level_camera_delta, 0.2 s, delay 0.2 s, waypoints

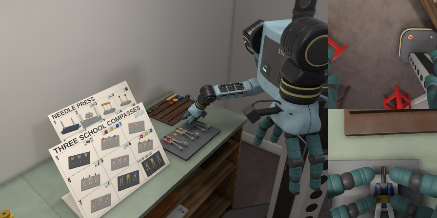R 99 778 1195, -37 87 34, 67 0 74, 13, tips 19 -15 109, 19 14 109, -19 16 109, -19 -15 109. L 209 346 387, 0 100 0, -17 0 99, 112, tips 19 66 131, 19 -66 131, -19 -66 131, -19 66 131. Base. Camera 814, -2 51 86, 100 5 0

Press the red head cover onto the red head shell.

R500494500500500500504t500499500i500503501m500500500r500499500 L500500501500500500500 B500500501
